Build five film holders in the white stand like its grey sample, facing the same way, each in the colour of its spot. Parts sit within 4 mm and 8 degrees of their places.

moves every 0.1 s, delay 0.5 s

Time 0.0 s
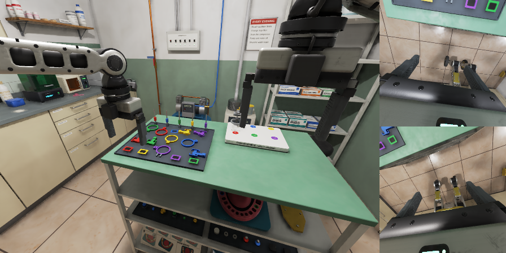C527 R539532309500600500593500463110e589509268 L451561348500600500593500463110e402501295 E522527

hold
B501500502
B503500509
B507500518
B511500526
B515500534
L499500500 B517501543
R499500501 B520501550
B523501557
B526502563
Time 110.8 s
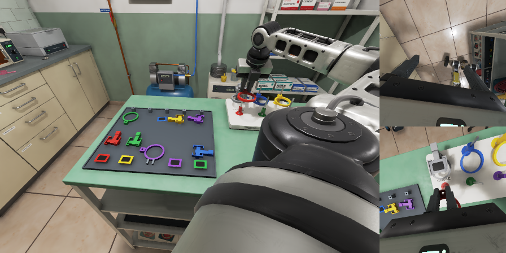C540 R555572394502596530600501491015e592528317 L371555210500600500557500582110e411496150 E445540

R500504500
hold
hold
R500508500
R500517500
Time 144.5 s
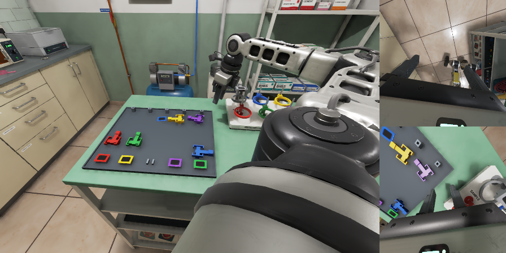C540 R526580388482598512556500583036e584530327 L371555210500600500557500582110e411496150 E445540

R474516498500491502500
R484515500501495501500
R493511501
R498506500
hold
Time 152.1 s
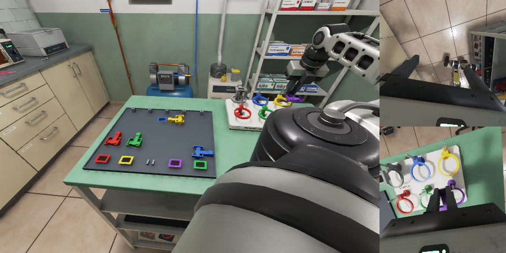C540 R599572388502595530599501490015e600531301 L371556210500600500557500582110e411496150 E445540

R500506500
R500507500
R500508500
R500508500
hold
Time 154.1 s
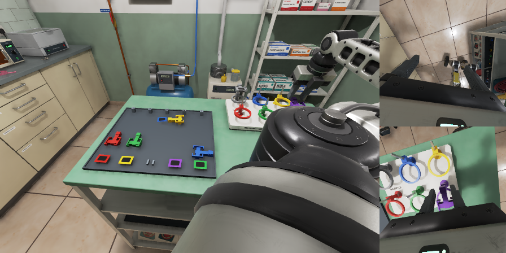C540 R605574386503595530599500489036e600532298 L371556210500600500557500582110e411496150 E445540

B500500499
B497500492
B492500480
R501500499 B485500465
R502500499 L501499501 B480501452
R502500499 B476502441
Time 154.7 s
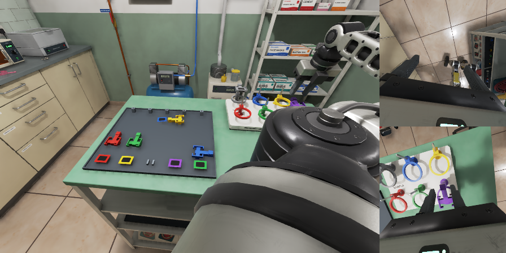C540 R605570385503595530599500489036e601530298 L371556210500600500557500582110e411496150 E445540

R501500499 B473502434
R501500499 L500500500 B472502429
B471502428
B472502430
B474501435
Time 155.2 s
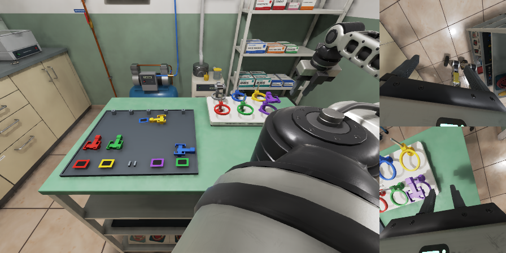C540 R605570385503595530599500489036e598530300 L371556210500600500557500582110e411496148 E445540

B477501442
B481501453
R499499500 B487501466
R498499500 L499501499 B493500481
R498500501 L499501499
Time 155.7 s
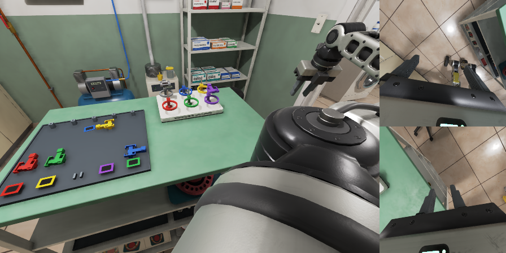C540 R605570385503595530599500489036e597530301 L371556210500600500557500582110e411496149 E445540

R498500502
R499500501
hold
hold
R490500500500501500500
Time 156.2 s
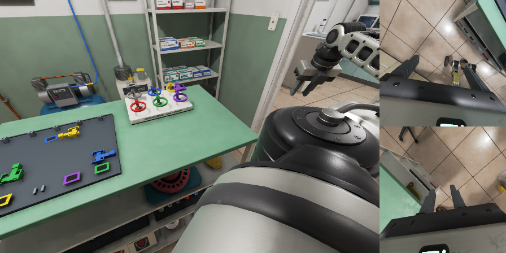C540 R605570385503595530599500489036e600530298 L371556210500600500557500582110e410496150 E445540

R478500500500502500500
R463500499501503500500
R453500498501505500500
R447500498501506500500
R445500498500507500500
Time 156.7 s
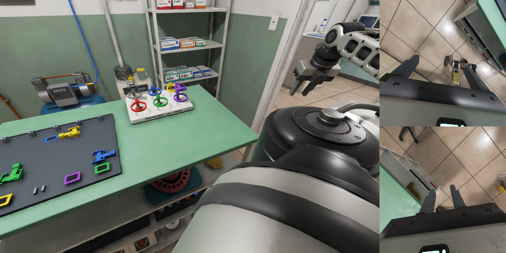C540 R605570385503595530599500489036e601530298 L371556210500600500557500582110e411496150 E445540

R444500498500508500500
R445501497501508500500e492500521
R445501496502509500500
R445501495501510500500
R445502494501510500500
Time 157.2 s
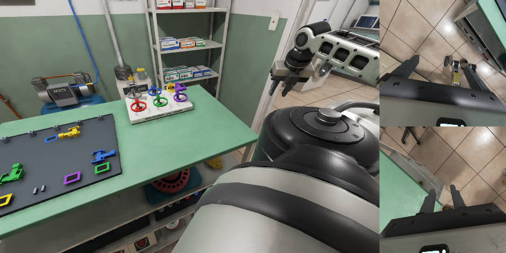C540 R581570384506595531598500481036e600529299 L371556210500600500557500582110e411496150 E445540

R446503493501510500500
R446503491501511500500
R446503490501511500500
R446504489501511500500
R447505488501511499500
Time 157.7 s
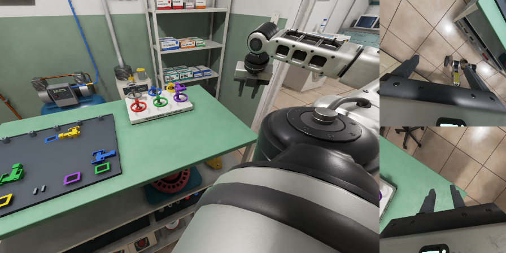C540 R551571382513594531593499464036e595527311 L371556210500600500557500582110e411496150 E445540

R447505487502512499500
R448505485502512500500
R448506483501511500500
R449507482501511499500
R449508481501511499500e444507518
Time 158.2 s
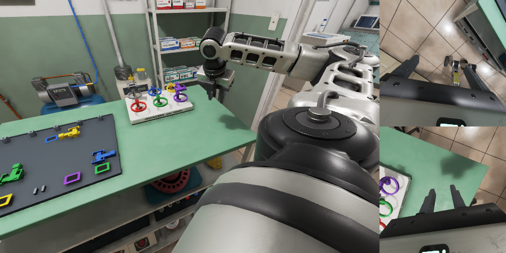C540 R522573377520593530584500446036e580529331 L371556210500600500557500582110e411496150 E445540

R449508480501511499500e444503513
R450507479501511499500e443500508
R451508477501510499500e445496504
R451510476501509500500e447495499
R451510476501509500500e447493495
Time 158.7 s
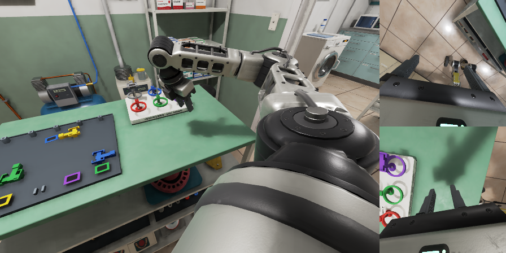C540 R493576368528592527571500429036e553534347 L371556210500600500557500582110e411496150 E445540

R451510474500509500500e446488490 Le499498500
R452510474500508499500e446485485 Le499501499
R452510474500507499500e448485480
R453511474501507500500e449486475
R456510475501506500500e452488471
